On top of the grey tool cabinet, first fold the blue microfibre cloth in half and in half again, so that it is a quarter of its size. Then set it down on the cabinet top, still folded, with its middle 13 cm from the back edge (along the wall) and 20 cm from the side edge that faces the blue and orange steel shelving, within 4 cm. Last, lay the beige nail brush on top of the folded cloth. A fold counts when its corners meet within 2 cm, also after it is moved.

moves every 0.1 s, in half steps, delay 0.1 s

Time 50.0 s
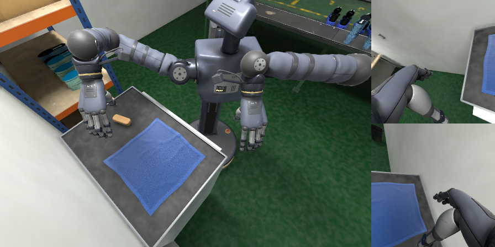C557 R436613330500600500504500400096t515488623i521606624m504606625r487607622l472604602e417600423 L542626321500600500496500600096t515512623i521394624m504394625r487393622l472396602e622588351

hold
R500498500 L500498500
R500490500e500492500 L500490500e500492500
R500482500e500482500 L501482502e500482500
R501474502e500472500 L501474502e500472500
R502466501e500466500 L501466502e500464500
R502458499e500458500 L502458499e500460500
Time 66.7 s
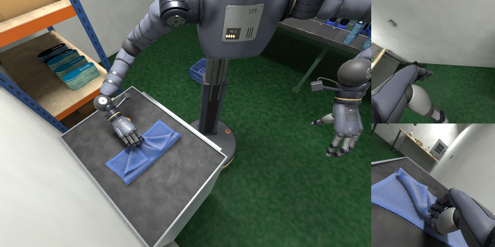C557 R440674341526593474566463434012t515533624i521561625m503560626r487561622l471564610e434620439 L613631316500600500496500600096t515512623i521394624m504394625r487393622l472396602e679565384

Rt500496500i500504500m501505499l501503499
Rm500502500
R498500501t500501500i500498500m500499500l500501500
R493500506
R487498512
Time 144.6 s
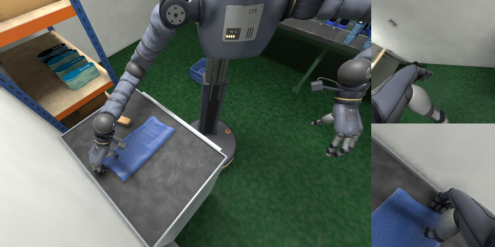C557 R412677315505600506436508423049t515515624i521579625m504579625r487579622l472581610e439631410 L613631316500600500496500600096t515512623i521394624m504394625r487393622l472396602e679566384

Rm500495500l500497500
R500502500t500505500i500496500m500495500r500494499l500497500
R500504500i500496500m500495500r500494500l500496500
R500506500t500504500i500496500m500495500r500494500
R500506500t500504500i500496500m500495500r500495500l500496500
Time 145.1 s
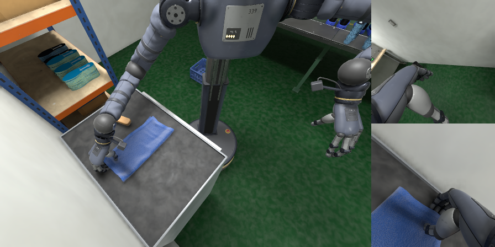C557 R412678315505600506436508423035t515521624i521571625m504570625r487569622l472576610e439631410 L613631316500600500496500600096t515512623i521394624m504394625r487393622l472396602e679566384

R500506500t500505500i500496500m500495500r500494500l500496500
Rt500505500i500496500m500495500r500494500l500496500
R500508500t500506500i500496500m500495500r500494500l500495500
Rt500506500i500496500m500495500r500494500l500495500
Rt500502500i500496500m500495500r500494500l501494500
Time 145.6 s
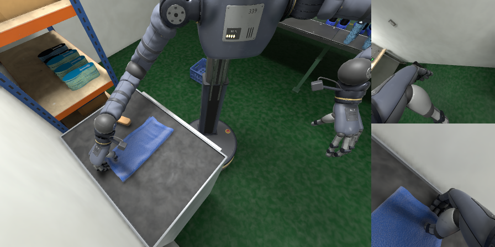C557 R412678315505600506436508423027t515523625i521566625m504563625r487560622l472569610e439632410 L613631316500600500496500600096t515512623i521394624m504394625r487393622l472396602e679566384

Ri500495500m500495500r500494500l501494500
Ri500495500m500494500r500494500l500494500
Ri500495500m500494500r500494500l500494500
R498506501i500495500m500494500r500494500l500494500
Ri500495500m500494500r500495499l500494500
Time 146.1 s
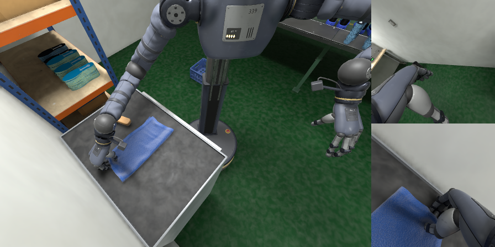C557 R412678315505600506436508423018t515523625i521558625m504554626r487550622l472559610e439632410 L613631316500600500496500600096t515512623i521394624m504394625r487393622l472396602e679566384

Ri500495500m500494500l500494500
Ri500494500m500494499l500494499
Ri500494499m500496499l500494499
Ri500494499
Rt501514498m500498499
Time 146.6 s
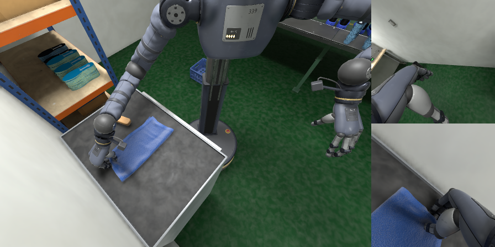C557 R412678315505600506436508423012t515522625i521551625m504547626r487547621l472550609e439632410 L613631316500600500496500600096t515512623i521394624m504394625r487393622l472396602e679566384

Rt502529492i499489495m501494497
R501508502t505543483i498481490m501490494
R498508501t506544480i498479489m501488493
Rt506542480
hold
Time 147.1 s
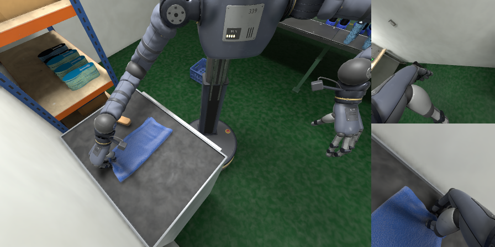C557 R412678315505600506436508423003t514530624i521549625m506548626r487547621l472549609e439632410 L613631316500600500496500600096t515512623i521394624m504394625r487393622l472396602e679566384

Rt506542480i497478489
hold
Rt506543479i497478488
Ri497478488
R501504502
R503482503
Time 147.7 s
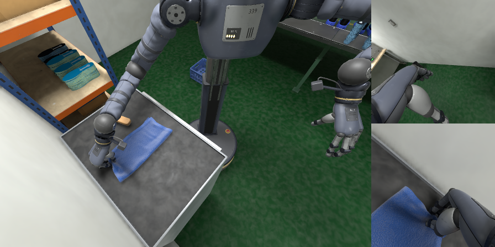C557 R412678315505600506436508423003t514530624i521548625m505548626r487547621l472549609e439632410 L613631316500600500496500600096t515512623i521394624m504394625r487393622l472396602e679566384

R507456509498500501500t506543479
R514434521495500504500
R524426533493500506500
R533426543492500508500
R538432548490500509500
